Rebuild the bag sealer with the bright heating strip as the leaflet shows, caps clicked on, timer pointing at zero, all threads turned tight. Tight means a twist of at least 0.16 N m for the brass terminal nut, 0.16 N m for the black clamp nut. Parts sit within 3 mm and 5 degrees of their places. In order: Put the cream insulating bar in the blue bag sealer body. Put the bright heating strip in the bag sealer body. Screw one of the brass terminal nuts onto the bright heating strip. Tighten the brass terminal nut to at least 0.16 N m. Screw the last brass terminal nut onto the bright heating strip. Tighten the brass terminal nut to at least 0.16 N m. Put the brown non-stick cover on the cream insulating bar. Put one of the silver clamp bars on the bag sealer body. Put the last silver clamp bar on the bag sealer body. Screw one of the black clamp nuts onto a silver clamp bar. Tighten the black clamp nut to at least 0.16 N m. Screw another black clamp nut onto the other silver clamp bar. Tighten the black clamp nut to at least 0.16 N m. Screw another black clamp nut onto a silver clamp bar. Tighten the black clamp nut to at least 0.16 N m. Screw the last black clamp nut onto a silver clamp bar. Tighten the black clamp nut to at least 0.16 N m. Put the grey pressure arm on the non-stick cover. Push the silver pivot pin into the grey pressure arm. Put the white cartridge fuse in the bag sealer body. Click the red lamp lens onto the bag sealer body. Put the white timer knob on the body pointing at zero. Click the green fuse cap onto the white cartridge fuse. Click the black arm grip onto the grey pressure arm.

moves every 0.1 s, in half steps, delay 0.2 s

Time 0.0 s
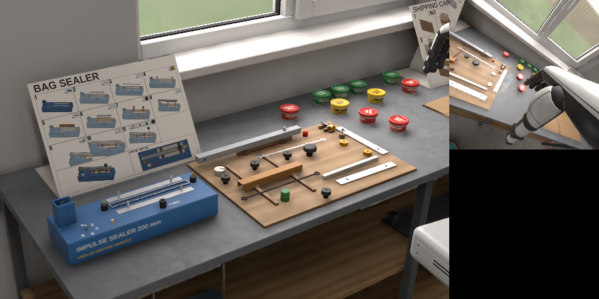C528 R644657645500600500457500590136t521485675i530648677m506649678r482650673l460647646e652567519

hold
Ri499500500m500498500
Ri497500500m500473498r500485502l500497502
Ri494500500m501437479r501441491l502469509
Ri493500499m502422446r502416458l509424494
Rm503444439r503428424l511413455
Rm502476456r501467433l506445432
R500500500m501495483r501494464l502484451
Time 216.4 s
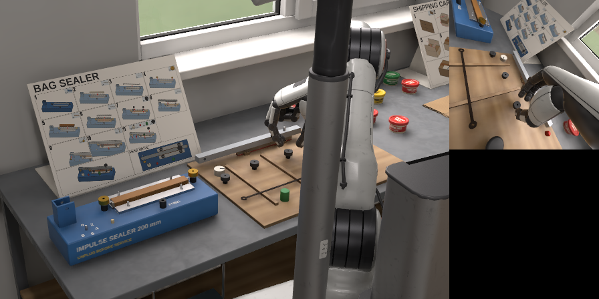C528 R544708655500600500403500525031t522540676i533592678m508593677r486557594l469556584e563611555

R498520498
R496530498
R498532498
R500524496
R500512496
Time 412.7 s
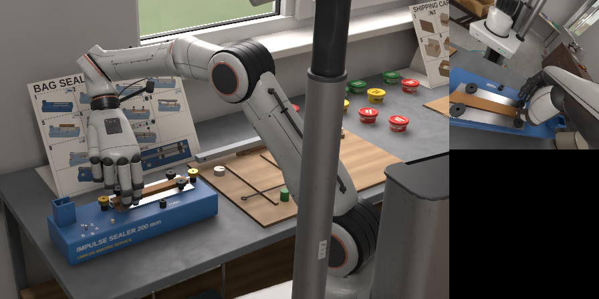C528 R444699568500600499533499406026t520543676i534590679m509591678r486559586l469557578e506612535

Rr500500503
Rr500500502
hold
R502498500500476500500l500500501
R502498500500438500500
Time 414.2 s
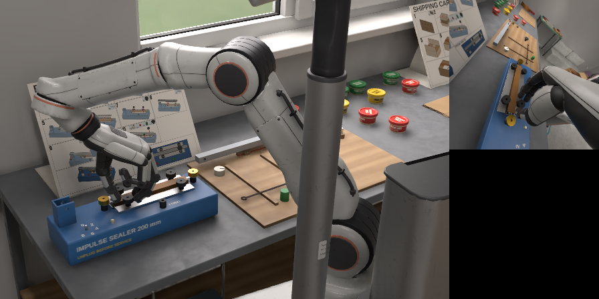C528 R444699567500600499587501549026t521543676i534590679m509590678r486557594l469556585e509602513

R504496496502396502500
R504496496502398502500
R504496498500402502500
R504496498500404504500
R504496498500410504500
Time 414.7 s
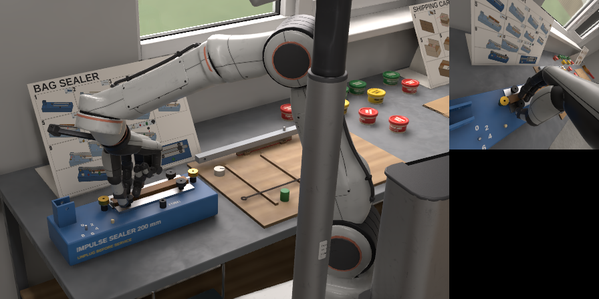C528 R444699567502600498501502600026t521543676i534590679m509590678r486557594l469556585e533591503

R506496498502420504500
R504498500500430504500
R504498500500444504500
R504496502500452504500
R504496502500460504500
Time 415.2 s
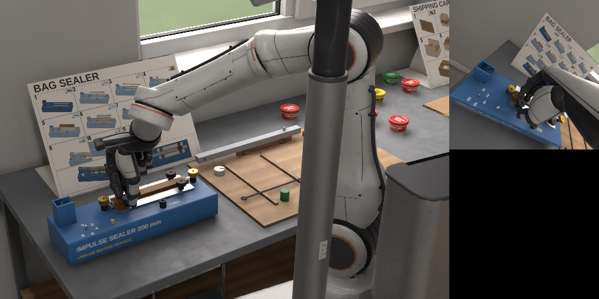C528 R444699567502600500439502579026t521543676i534590679m509590678r486557594l469556585e548588500

R504496502500464502500
R502498502498468502500
R500498502498470502500
R502498502498470502500
R504498500500468502500
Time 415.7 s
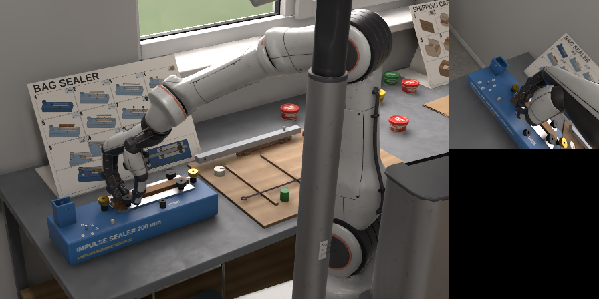C528 R444699567502600500416502555026t521543676i534590679m509590678r486557594l469556585e549588500

R502498500500466502500
R502498502498464502500
R502498502498460502500
R500498502498456502500
R500496502498450502500
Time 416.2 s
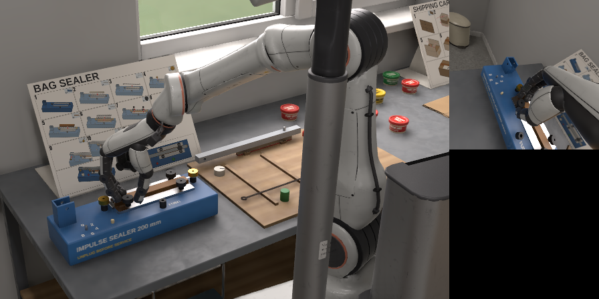C528 R444699567501600500403501526026t521543676i534590679m509590678r486557594l469556585e547588503

R502498502498442500500
R502498502498436500500
R500500502498426500500
R500500502496412500500
R500500502496406498500
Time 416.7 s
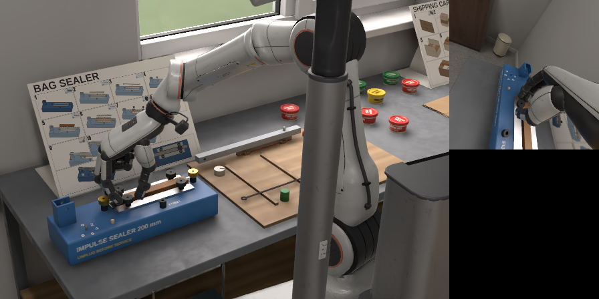C528 R444699567500600502408501461026t521543676i534590679m509590678r486557594l469556585e538591513

R502502502496400498500
R502502502496398498500t500505500i500493499m500495500
R500502502498396498500
R498500500498420496500i500494500m499495500
R500500500498462494500t500504500i499500500m499500500
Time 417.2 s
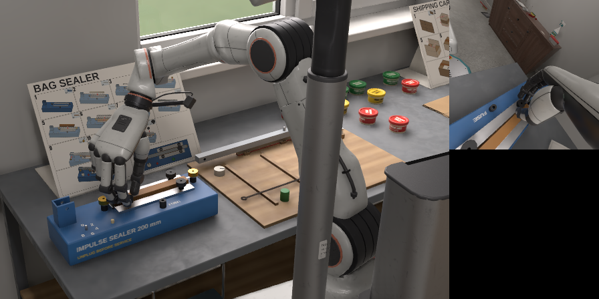C528 R444699568498600501477500403018t521547677i534585678m509586678r486557594l469556585e520602531

Rt500503499i499498499m500499499l501500499
Rt501509497i499495498m500496498r500501496l501500497
Rt501513496i499491497m500493497r500500496l501501496
R504500498500524500500t501513496r500500496
R504500498500564500500r500500496l501501496
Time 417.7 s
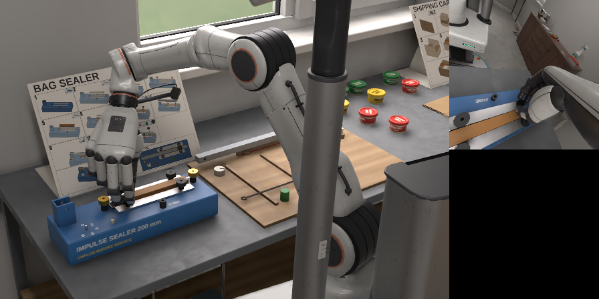C528 R444699568500600500485500401015t522549676i534585678m509585677r486558591l470556582e515606533

R506498498500594500500r500500496
R504498498500604502500r500501496l501501497
R504498498502602504500t504512496r500501496l500501497
R504498498502600504500
R504498496502594504500r500501496l500501497
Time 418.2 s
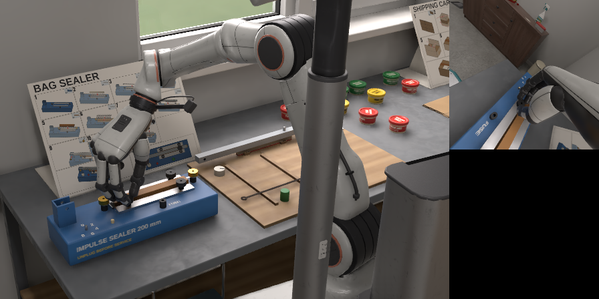C528 R444699567502600499420501441013t520549676i534584677m509584677r486558585l470558577e531595522

R504498496502584502500
R504498496504574502500t504513497r499501497l500501497
R504500496504562502500
R504500498504552502500i498493498r499502498
R502500498502546502500
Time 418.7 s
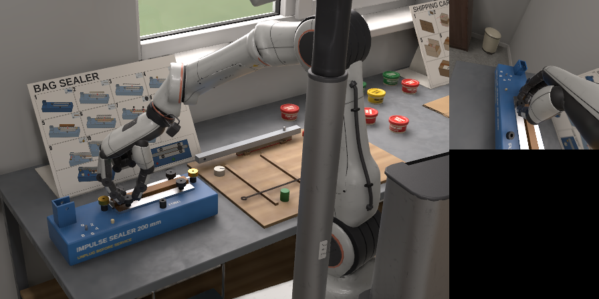C528 R444699567501600498401501512013t520550676i534584678m509584677r486559581l469559573e544589506

R502500498502542500500
R502500498502536500500
R502500498502532500500
R502500498502532500500
R502500498502532500500
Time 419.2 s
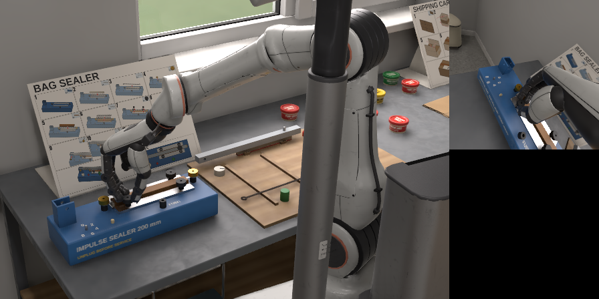C528 R444699567501600498412502548013t520550676i534584678m509584677r485560580l469559573e549588500

R502500498502530500500
R500500498502532500500
R500500498500534498500
R502500498500538498500
R502502498502542500500
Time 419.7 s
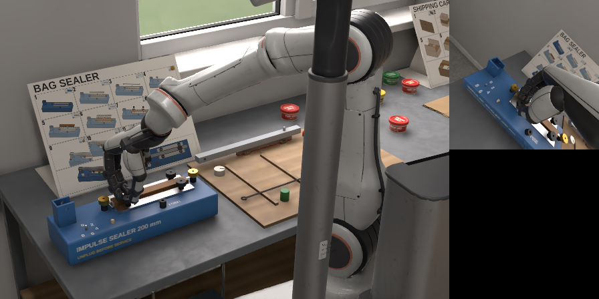C528 R444699567501600499431501572013t520550676i534584678m509584677r485560580l469559573e549588499

R500502498502554500500
R500500500502562498500
R500500500502572498500
R500502500500584498500
R500502500500592498500
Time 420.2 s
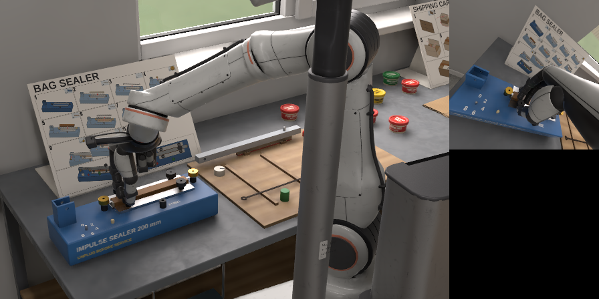C528 R444699567500600499478501597013t521550676i534584678m509584677r485560580l469559573e542589501

R500500500500598498500
R500502500500602496500
R500502502498602496500
R500502502498602498500
R500502502498604498500
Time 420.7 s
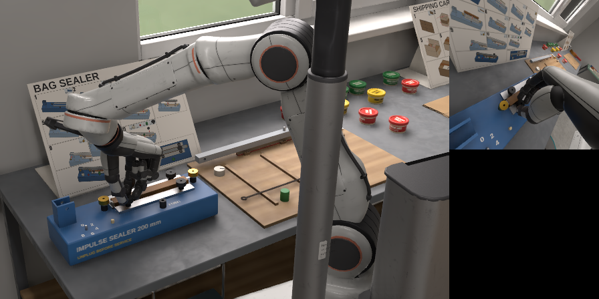C528 R444699567499600500571501570013t521550676i534584678m509583677r485560580l469559573e518596508

R500502502498606498500
R502502502498608498500
R502502502498604498500
R502502502498606500500t504512496i498492497m500497499r500501499
R504502502498604502500
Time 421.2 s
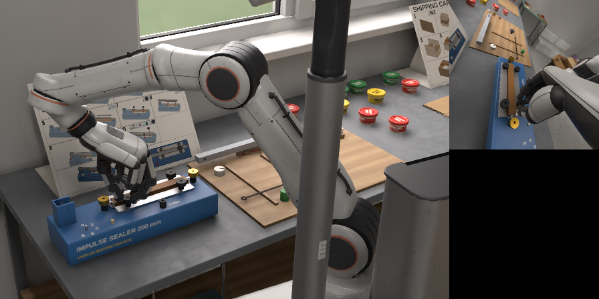C528 R443699567500600501598500479012t520550676i534583678m509583677r485560580l469559573e501611522

R504502502496600502500
R504502502496598502500
R504500502498594502500
R504500500498578502500t503507498i499495498m500498499
R504500500498544504500t500501500i500499500m500499500
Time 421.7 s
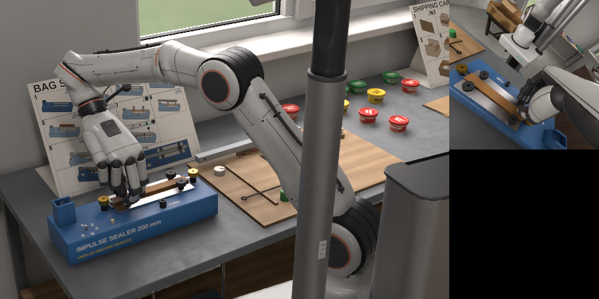C528 R443699568502600501544500410012t520550676i534583677m509584677r486561579l469559572e503614534

Rt500499500i500501500m500501500
Rt500499500i500502500m500502500
Rt501498500i500502500m500503500
Rt501498500i500503500m500503500
Rt501498500m500503500
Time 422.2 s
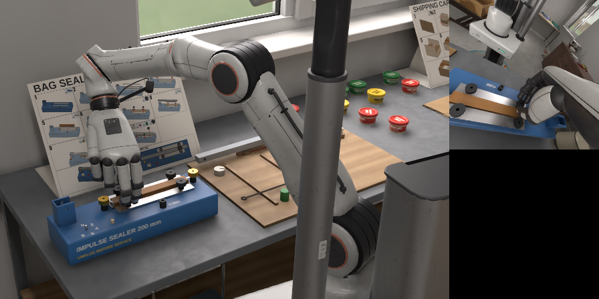C528 R444699568500600500533500406018t520547676i534586678m509586677r486561579l469559572e506612534

Rt500499500
Rt500499500i500501500r500499502l500499502
Rt500498500i500501500m500501501r500498506l501497504
Ri500501500m500501501r500498505l501496506
Rm500501501r500498509l501498507
Ri500501500
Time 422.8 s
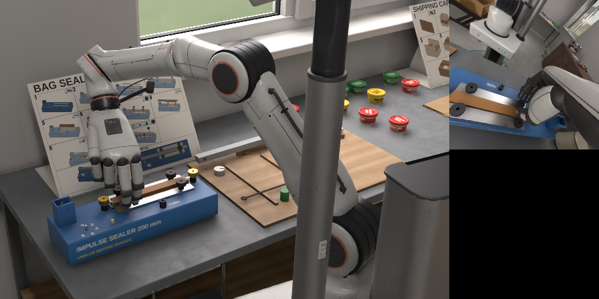C528 R444699568500600500533500406023t521545676i534588678m509589677r486559583l469557575e507612534

R502498500500486500500r500499506l501500505
R502496500500450500500
R502496498500418500500t501499501r500500503l500500503
R500498496502404500500r500500502l500500502
R500500496502402498500
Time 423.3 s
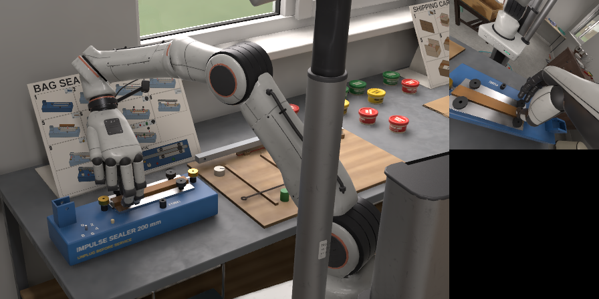C528 R444699568499600499555500417024t521544676i534589678m509589678r486557592l470555583e503614532

R500498496502400496500
R500498496502398496500
R502498496502396498500
R504498496502400500500
R504498496502400500500
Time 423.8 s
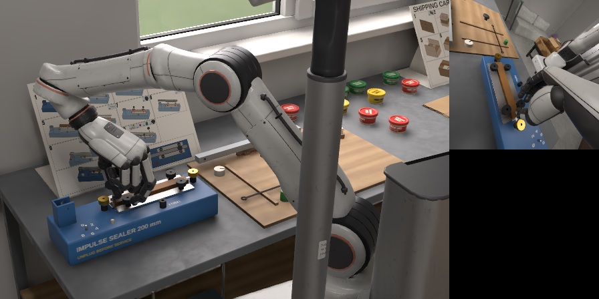C528 R443699567499600499600501495025t521543677i534589678m509589678r486557594l469555585e502609520

R502498496502398500500t500505500i500497500m500496500
R502498496502400500500t500506500i500496500m500495500
R504496496502414500500t500506500m500495500
R504496496502452502500t500500499i500496500m500495500
Ri500501500m500495500
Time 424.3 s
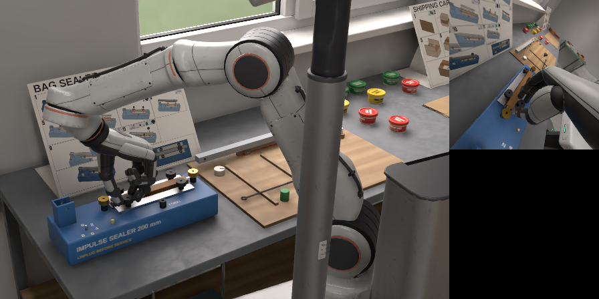C528 R444699567501600498558501582018t522547677i534587678m509585678r486557594l469555585e519596508

Rt500506498i499498499m500498499r500500499l501500499
Rt500513497i499496498m500496497r500500496l501501496
R500498500502516500500t501517496i499493498m500494496
R500498500502556500500t501511498i499495499m500495498r500500496l501501496
R500500502500588500500m500495498r500500496l501501496
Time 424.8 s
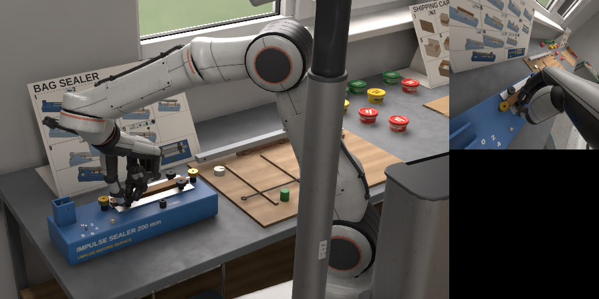C528 R444699567500600499556501583014t521549676i534586677m509584678r486557590l470556582e520595507

R500500504498600500500t502511497m500494498r500500496
R502500504498602498500t502513496i499494498m500493497r500501496l500501497
R502502502498602498500t502514496r500501496l500501497
R502502502498602500500r500501496l500501497
R504500504498602500500m499493497r500501496l500501497
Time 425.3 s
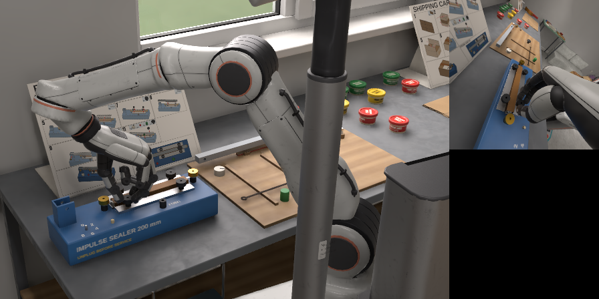C528 R443699567500600500600500508013t521550676i534585678m509584678r486558585l470558577e502608519

R504500504498602500500
R504500502498602500500r499502498l500501498
R506500502498600502500
R506500502498596502500
R506500500498580502500t501508497i499496499m500496498
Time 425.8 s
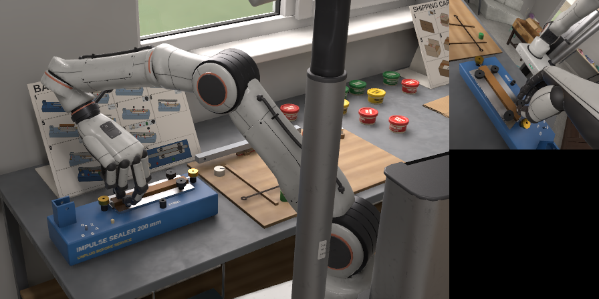C528 R443699567501600501565500424013t521550677i534585678m508583678r486560580l469559573e501615532

R504500500498542502500t500502500i500499500m500499500r500499500
R504500500498512504500t500499500i500501500m500501500l500500501
Rt500499500i500502500m500502500
R504500500500500502500t500498500i500503500m500502500
Ri500503500m500503500
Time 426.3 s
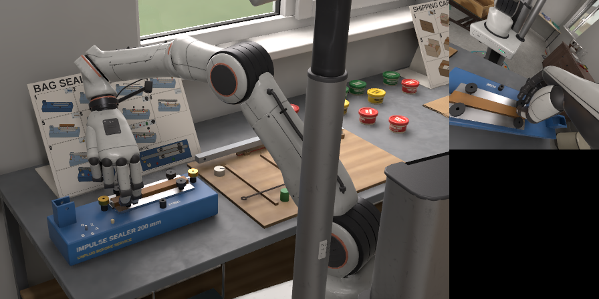C528 R443699568500600500533500406016t521548677i534586678m508585678r486559581l469559573e506613535

Rt501497500i500504500m500504500l501500500
Ri500502500
Rt501497500i500499500r500500502l501499501
Rt500498500i500498500r501497504l500500504
Ri500499500r500498508l501497506
